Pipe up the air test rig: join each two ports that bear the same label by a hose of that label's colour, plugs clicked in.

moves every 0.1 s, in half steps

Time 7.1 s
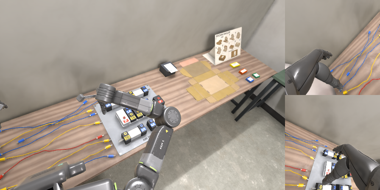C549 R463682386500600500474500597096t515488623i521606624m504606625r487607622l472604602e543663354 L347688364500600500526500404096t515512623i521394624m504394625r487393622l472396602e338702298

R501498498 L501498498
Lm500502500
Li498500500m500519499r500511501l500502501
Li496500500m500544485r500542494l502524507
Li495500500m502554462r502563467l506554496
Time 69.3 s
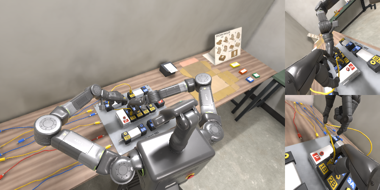C549 R505742415486597482413496549008t515535624i525558626m507558625r490543556l478542551e607673425 L484718409518598507408519465044t515494620i515413621m506457574r490460566l479461560e420658332

R501496498
R501494498500500500500
hold
Rt502515495i497491497m499493497
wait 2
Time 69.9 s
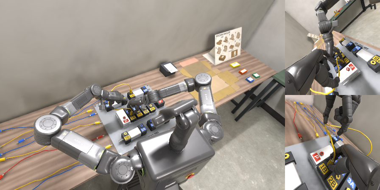C549 R505742415486597482413496549008t514534624i524558626m506557625r490543556l478542551e607672425 L484718409518598507408519465044t515494620i515413621m506457574r490460566l479461560e420658332

hold
R500496500
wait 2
Rt501508498i499495499m500497499 L501474498
R502496501t500501500i500501500m500501500 L501446498
R502496501t500499500 L499414497
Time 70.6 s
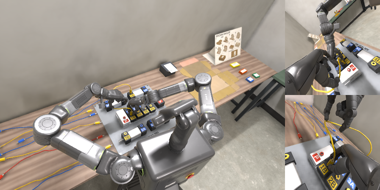C549 R504742415486597482413496549010t514533625i524558626m506558625r490543556l478542551e607672425 L483713409518598507408519465044t515494620i515413621m506457574r490460566l479461560e420656331

Rt500499500i500502500m500502500 L496396494
Rt500499500i500502500m500503500 L484388490
R503496499t500498500i500503500m500503500 L472392484
R506480506t501492500i500509500m500508500r500499504l500499503e505478498 L452402479497492501500
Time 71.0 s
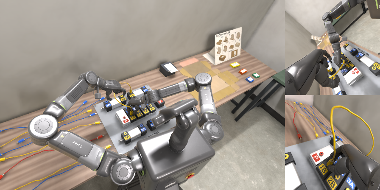C549 R504741415486597482413496549015t514531625i524561626m506561625r490543556l478542551e607672425 L480691407518598507408519465044t515494620i515412621m506457574r490460566l479461560e421648326

R512462515t501494500 L438418476497484501500
R521444518i500505499m500506500r500498507l501498506 L431452478497474503500
R530434512 L429486484496466505500
R542422495m501501500r500501503l500500503 L436506488494462504500
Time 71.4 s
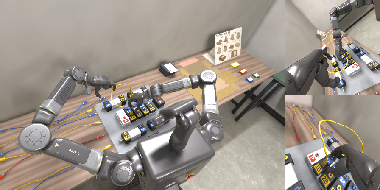C549 R508731418486597482413496549028t515525625i524568625m506568625r490541563l479539557e612664423 L466680403514599508416516449044t515494620i515412621m506457574r490460566l479461560e419646315

R555416477r500500502l500500502e558450474 L437514491496462505500
R558412467r500500502e566448468 L437516491496462505500
R556408467 L438514489496462505500
R544402477l501500501 L438514489496462505500
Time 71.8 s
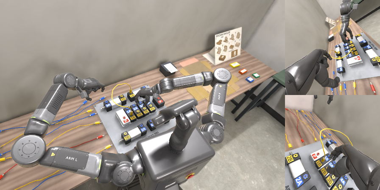C549 R519713413485597482413496549028t514525625i524569625m507568625r490541565l478539559e626654417 L452684401510599508433512427044t515494620i515412621m506457574r490460566l479461560e417648305

R531394490r500499501 L437514491496462505500
R519390500 L437516493496460505500
R507390509498498499500e504464482 L437516493496462505500
R484402526496492499500e478468497 L439514492496464505500
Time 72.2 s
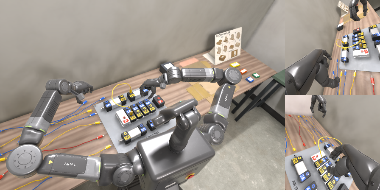C549 R524691413486597482413496549028t514525625i524569625m507568625r490540566l479539559e631647412 L438687399505600507456508411044t515494620i515412621m506457574r490460566l479461560e416649298

R461414544494486500500e451478513 L443512493496466505500
R439444559494480500500e426496529 L457510496497474503500
R425472569492478499500e407510537 L472506496497482501500
R421492570491478501500e396520538
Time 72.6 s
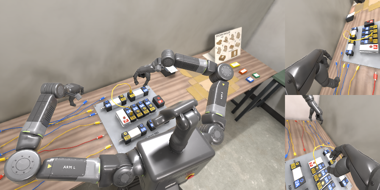C549 R512678424489596475407499537028t515525625i524569625m507568625r490540566l479539559e617645416 L428690397502600505474506404044t515494620i515412621m506457574r490460566l479461560e416651295

R426496565493480502500 L498498499499498502500
R445498549496484501500
R466498531497490501500
R487498514499496502500 L505496498
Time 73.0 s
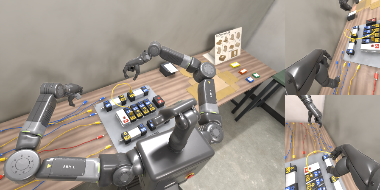C549 R499678434493595470403501525028t515525625i524569625m507568625r490540566l479539559e599650421 L427690397501600505475505403044t515494620i515412621m506457574r490460566l479461560e416650295

hold
hold
hold
hold
hold
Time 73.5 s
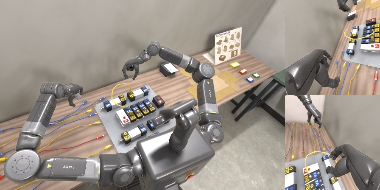C549 R498678435492595470403500525028t515525625i524569625m507568625r490540566l479539559e598650421 L427690397501600505475505403044t515494620i515412621m506457574r490460566l479461560e416650295

hold
hold
R504498499
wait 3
L501498498
L497498497500498500500
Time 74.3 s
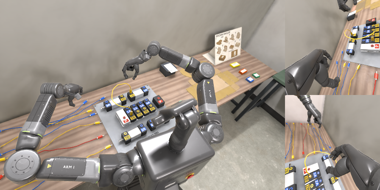C549 R499678435492595470403500525028t515525625i524569625m507568625r490540566l479539559e598650421 L427690397501600505475505403044t515494620i515412621m506457574r490460566l479461560e416650295

L488498492500494500500
L477500488500488500500
L466502482500484500500e501506479
L457504477499482497500e500508475
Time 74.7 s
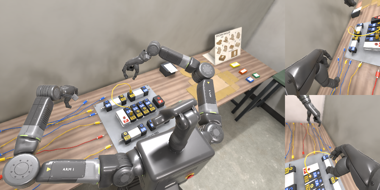C549 R499678435492595470403500525028t515525625i524569625m507568625r490540566l479539559e598650421 L421691394501600505484505401044t515494620i515412621m506457574r490460566l479461560e416652292

L448506472499478497500e500512470
L442512467499474496500e499520468
L437518463499472496500e499524466
L433524460498470493500e499528466
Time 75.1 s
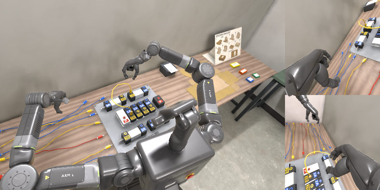C549 R499678435492595470403500525028t515525625i524569625m507568625r490540566l479539559e598650421 L408694387504600505503505400044t515494620i515412621m506457574r490460566l479461560e416656285

L435530456496468492500e499534466
L437538455497466490500e499542466
L440546458498466489500e500544470
L449554463496466486500e500548477
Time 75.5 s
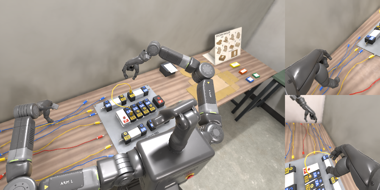C549 R499678435492595470403500525028t515525625i524569625m507568625r490540566l479539559e598650421 L395703378512599505528502404044t515494620i515412621m506457574r490460566l479461560e416664278

L458564468497468484500e500558483
L467570478495470483500
L479572488495472483500e497564501
Re498496499 L490578499493474483500e496574511
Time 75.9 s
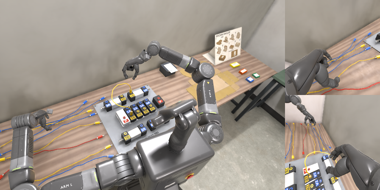C549 R499678435492595470403500525028t515525625i524569625m507568625r490540566l479539559e598650421 L389719374523597506548494412044t515494620i515412621m506457574r490460566l479461560e416676276

L504582514495478483500e497572522
L513576530494482485500e496560535
L524574540492486487500e497558546
L533562552491488490500e496548554
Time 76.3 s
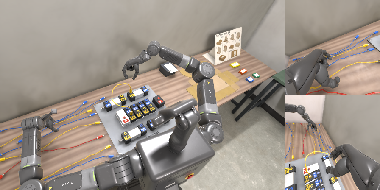C549 R499678435492595470403500525028t515525625i524569625m507568625r490540566l479539559e598650421 L392735381533594505557484419044t515494620i515412621m506457574r490460566l479461560e415690283

L538556560491492495500e497536558
L545546566492494497500e499532565
L546534569494496500500e499522570
L547524571492498504500e500512574
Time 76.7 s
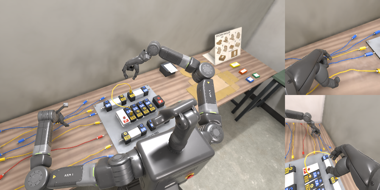C549 R499678435492595470403500525028t515525625i524569625m507568625r490540566l479539559e598650421 L401745395535594501560478423044t515494620i515412621m506457574r490460566l479461560e414697297

L545512573493498508500e502502575
L542502569494500513500e505496572
L539494564495500515500e505488570
L536488561497500516500e505482565
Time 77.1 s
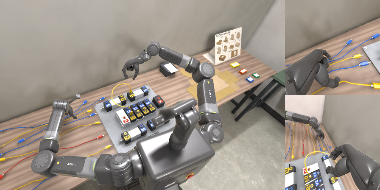C549 R499678435492595470403500525028t515525625i524569625m507568625r490540566l479539559e598650421 L408746410527596496562480424044t515494620i515412621m506457574r490460566l479461560e414696312

L529482557499500516500e507478560
L524478553500500519500e508476556
L518474546500500519500e508474549
L515476537500500517500e508476543
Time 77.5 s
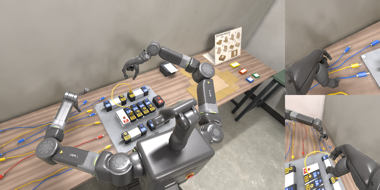C549 R499678435492595470403500525028t515525625i524569625m507568625r490540566l479539559e598650421 L412742421515599495564487424044t515494620i515412621m506457574r490460566l479461560e416691324

L512474532501500515500e508478537
L510476527502500513500e508478532
L508480520502500511500e506482525
L506482515501500509500e505486517
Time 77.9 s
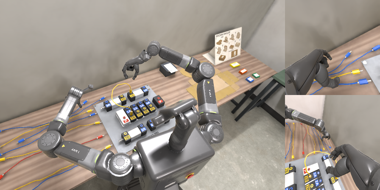C549 R499678435492595470403500525028t515525625i524569625m507568625r490540566l479539559e598650421 L413738426505600496565493424044t515494620i515412621m506457574r490460566l479461560e417687330

L506488508500500506500e504492512
L503494503e502498505
L502496501e501498503
hold
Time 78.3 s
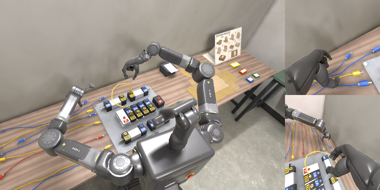C549 R499678435492595470403500525028t515525625i524569625m507568625r490540566l479539559e598650421 L413737427504600496565494424044t515494620i515412621m506457574r490460566l479461560e417685331

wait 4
L503496497
hold
hold
L503498499i500501499
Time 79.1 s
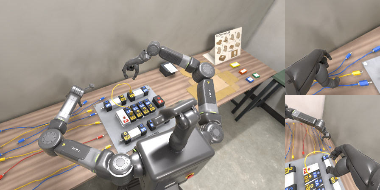C549 R499678435492595470403500525028t515525625i524569625m507568625r490540566l479539559e598650421 L413737427504600496565494424044t515494620i515413621m506457574r490460566l479461560e417685331

Rt500494500i500506500m500506500 L503504499t500495494i500507491
Rt500492500i500508500m500508500 L503514499t501488487i501512487
L503526499t501488488i501511490
L503538499t501490493i501510496
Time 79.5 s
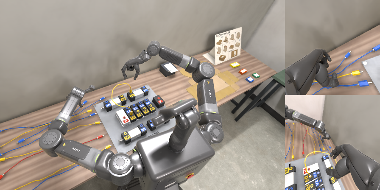C549 R499678435492595470403500525043t514518625i524576625m507576625r490540566l479539559e598650421 L413741427504600496565494424025t516481607i516426608m506457574r490460566l479461560e418687331

L503546499t501493498i501509499
L503552499502502501500t501490500i501511500
L501556496t501492500i501505500
L501554496i501505500
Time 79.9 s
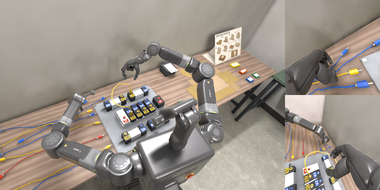C549 R499678435492595470403500525044t514517625i524576625m507576625r490540566l479539559e598650421 L412753427503600496564495424010t517471607i518436608m506457574r490460566l479461560e418692331

L503548499t500499500i500501500
L502544501t500503499i501504499m500500499r500500499l500500499
L503536499t500502500i500501500m500500501r499500500l500500499
L503528499t501498500m500500501r499500500l499500500e504508506
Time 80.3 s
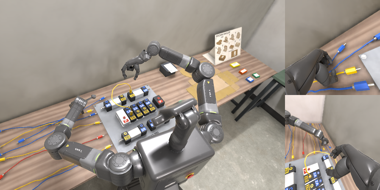C549 R499678435492595470403500525044t514517625i524576625m507576625r490540566l479539559e598650421 L413763427504600496564495424009t517472607i518439608m506457574r490460566l479461559e420696332

L501520498t500497499i500502499m500499500r500500499l500500499e502504505
L500514500t500498500i499500500r501500500l501500500e502504505
L503512499t500499499i500501499l501500500
L503510499500502500500t500497499i500503499m500500499r500500499l500500499
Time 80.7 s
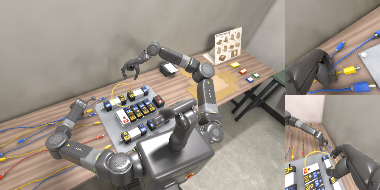C549 R499678435492595470403500525044t514517625i524576625m507576625r490540566l479539559e598650421 L412766427503600496564495424006t517469606i518439607m506456574r490460566l479461559e420697333

Lt500498500i500499500m500500501r500500501l500500501
Lt500499501l500500501
L505502498i500498501r500500501
hold
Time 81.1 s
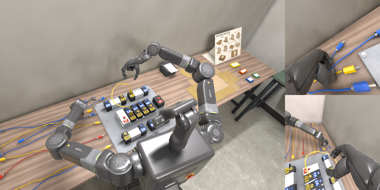C549 R499678435492595470403500525044t514517625i524576625m507576625r490540566l479539559e598650421 L412766427503600497564495423005t517467606i518439607m506456574r490460566l479461560e420697333

hold
Lt500498500i500501501
Lt500495500i500504501
hold
Li501505500
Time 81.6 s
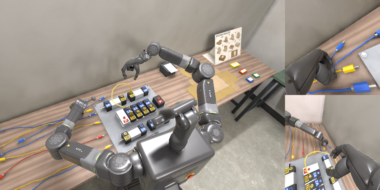C549 R499678435492595470403500525044t514517625i524576625m507576625r490540566l479539559e598650421 L412766427503600497564496423000t518464607i518440609m506456574r490460566l479461560e420697333

Li501506500
Li501506499
Lt500499500i501506499
Lt500498500i501506499
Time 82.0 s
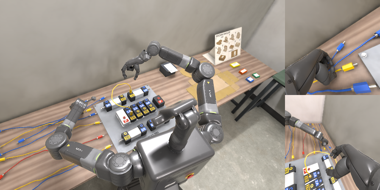C549 R499678435492595470403500525044t514517625i524576625m507576625r490540566l479539559e598650421 L412766427503600497564496423000t518462607i519445609m506456574r490460566l479461560e420697333

Lt500496500i501506499
Li501505499
L503500497t500496500i500501499
L503480497t500498498i500504497
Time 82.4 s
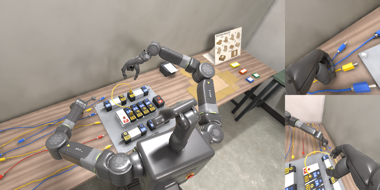C549 R499678435492595470403500525044t514517625i524576625m507576625r490540566l479539559e598650421 L412766427503600497564495423000t517460607i519447609m506456574r490460566l479461560e420697333

L503452497t501495497i501507496m500500498r500500498l500500498
L503414499t501492495i502510494m500500497r500500497l501500497
L503390497m500500497r500500497
L508380496502504501500t501491495m500500497r500500497l501499497e488450492
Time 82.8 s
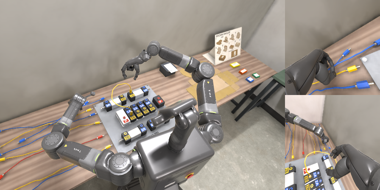C549 R498678435492595470403500525044t514517625i524576625m507576625r490540566l479539559e598650421 L412751427503600496564495423000t517461607i519447609m507456572r490460564l479461557e418691331

L511382493503508499500m500500497r500500497
L514384490504512499500m500500497r500500497l500500498
R503500499 L517384487507516498500m500500497r500500497l500500498
L526386481511524498500m500500497l500500498
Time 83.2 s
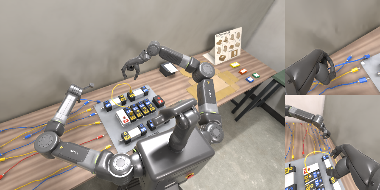C549 R499678435492595470403500525044t514517625i524576625m507576625r490540566l479539559e598650421 L415727425504600500557498418000t517461607i519447609m507456568r491460560l479460554e415682327

L531390477513530498500m500500497r500499497l500499498
L534398474515532499500m500500497l500499498e488472460
L534406474516534497500m500500497e490474461
L534414474516536497500m500499498r499499499l500499499
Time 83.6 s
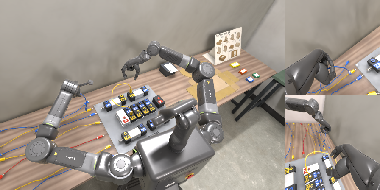C549 R499678435492595470403500525044t514517625i524576625m507576625r490540566l479539559e598650421 L421705421506599510537507407000t517461607i519447609m507456564r491459557l479459552e413677318

L536416475516536497500l500499499
L534420476514532496500r499499499
L531422477514530496500r500499499
L531428479514528496500r500498499
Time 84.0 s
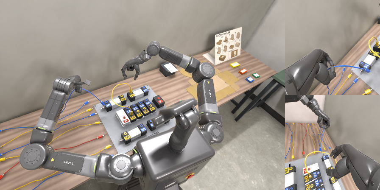C549 R499678435492595470403500525044t514517625i524576625m507576625r490540566l479539559e598650421 L428689416511598519514517402000t517461607i519447609m507455563r490458556l478458551e412674312

L529434478511526498500
L526438479509522499500
L525442483509520499500
L525444483509518499500
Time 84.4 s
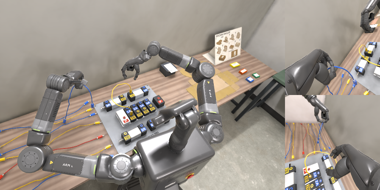C549 R499678435492595470403500525044t514517625i524576625m507576625r490540566l479539559e598650421 L434676413515596524498525403000t517461607i519447609m507455563r490457556l478458551e412673310

L525446483509518499500e501484498
L525440483509518499500
L528432480510520497500
L536418475510524497500
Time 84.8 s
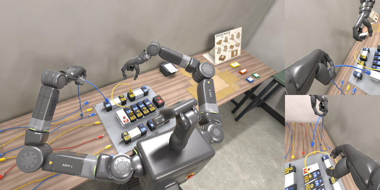C549 R499678435492595470403500525044t514517625i524576625m507576625r490540566l479539559e598649421 L439663409520594528485531406000t517461607i519447609m507455563r490457556l478458551e412670311

L540404471511528498500
L542396470513530498500
L545394469514530496500
L545396469514530496500e513460530
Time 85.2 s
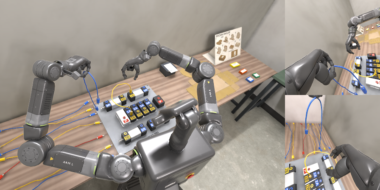C549 R499678435492595470403500525044t514517625i524576625m507576625r490540566l479539559e598649421 L447643404528591532466540415000t517461607i519447609m507455563r490457556l478458551e414664316

L545396469513530498500
L543396468513528498500
L542400470513528498500
L539408473513526498500
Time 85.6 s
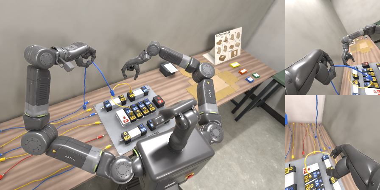C549 R499678435492595470403500525044t514517625i524576625m507576625r490540566l479539559e598650421 L456621398536587534450548428000t517461607i519447609m507455563r490457556l478458551e418655324

L538412475511524498500
L535420478511522498500
L533428480509520499500
L527438482509518499500e526458517
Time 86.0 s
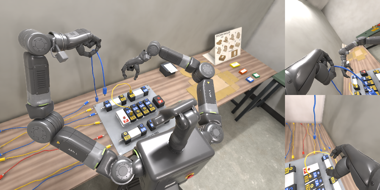C549 R499678435492595470403500525044t514517625i524576625m507576625r490540566l479539559e598650421 L463605394542584534440554441000t517461607i519447609m507455563r490457556l478458551e423646331

R501498498 L525446483507516498500
R486500493 L520456486504512499500
R467502486 L517464489504510499500
R450502480 L511472491504508499500
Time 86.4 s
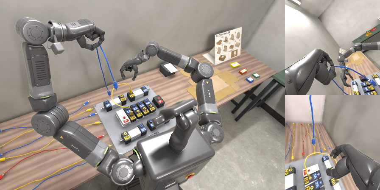C549 R495678433492595470403500525044t514517625i524576625m507576625r490540566l479539559e595650421 L468595391546582533435557450000t517461607i519447609m507455563r490457556l478458551e428639334

R440502477 L509480493
R439504475e443492493 L506486494502502501500
R439504475e444490489
R439502475
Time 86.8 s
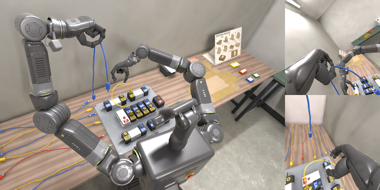C549 R482679428493595470403500525044t514517625i524576625m507576625r490540566l479539559e584648419 L468592390547582533434557452000t517461607i519447609m507455563r490457556l478458551e430637335

R440502477
R440504477
R442504478
R453502482
